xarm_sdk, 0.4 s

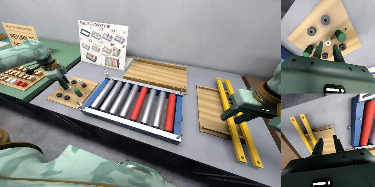R 401 -243 155, 1 0 -100, 0 100 0, 33. L 423 571 58, 0 0 -100, 77 64 0, 33. Base. Head 17 52. Camera 175 22 470, 59 18 -78, 30 -95 0
right.set_servo_cartesian([400.7, -243.4, 154.8, -179.9, 0.3, 179.9])
right.set_gripper_position(258)
left.set_servo_cartesian([422.8, 570.8, 58.1, 179.9, -0.2, 129.5])
left.set_gripper_position(253)
base.move(0.0, 0.0, 0.0)
head.move(17.3, 51.7)

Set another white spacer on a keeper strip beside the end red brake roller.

right.set_servo_cartesian([400.8, -243.5, 154.8, -179.9, 0.3, 179.9])
left.set_servo_cartesian([423.0, 570.2, 27.4, 180.1, -0.2, 129.5])
base.move(-0.1, -0.1, 0.0)
head.move(17.2, 51.7)
